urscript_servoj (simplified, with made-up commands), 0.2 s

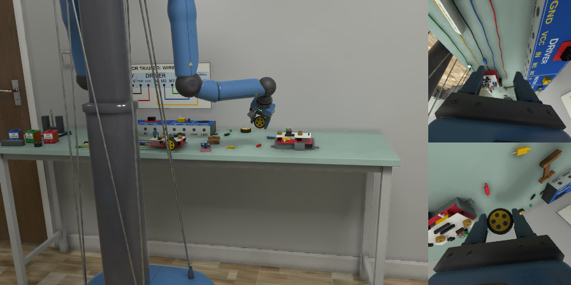R joints 56 -6 97 39 -81 -45, 391 -435 915, 61 20 -77, 13 93 35, 53. L joints 15 10 90 26 -111 -119, 468 223 954, -8 -45 -89, 93 -35 9, 65. Torso joints 819. Base. Camera -1344 -645 1270, 94 23 -24, 23 -97 -3
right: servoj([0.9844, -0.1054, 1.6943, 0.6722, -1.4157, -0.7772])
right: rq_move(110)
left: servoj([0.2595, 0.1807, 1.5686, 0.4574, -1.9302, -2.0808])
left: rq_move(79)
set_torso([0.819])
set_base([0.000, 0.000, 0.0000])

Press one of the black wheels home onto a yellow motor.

right: servoj([1.1242, -0.0694, 1.6072, 0.7095, -1.4145, -1.0305])
right: rq_move(137)
set_base([0.000, 0.000, 0.0001])
